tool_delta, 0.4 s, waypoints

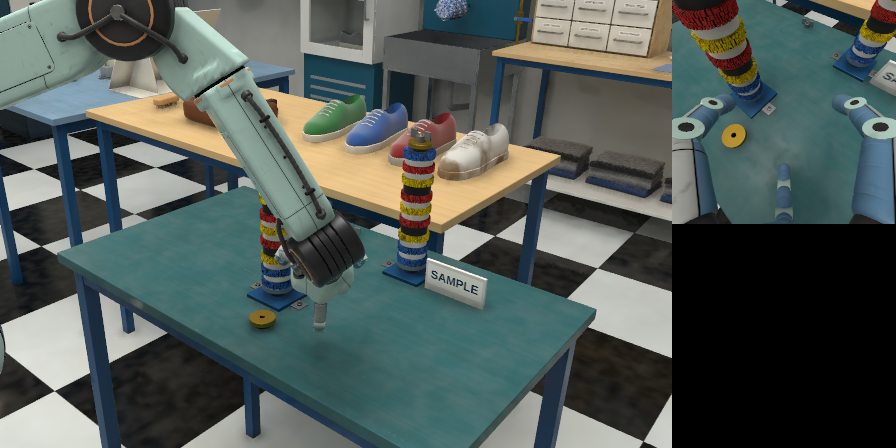R -16 522 936, -4 62 78, 86 42 -29, 119, tips 0 -68 147, 58 33 147, -58 34 147. Base. Camera 612, 1 41 91, 100 -2 0

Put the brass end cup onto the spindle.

R487492499506483471470t500510500i484491500m517491500 B500500500
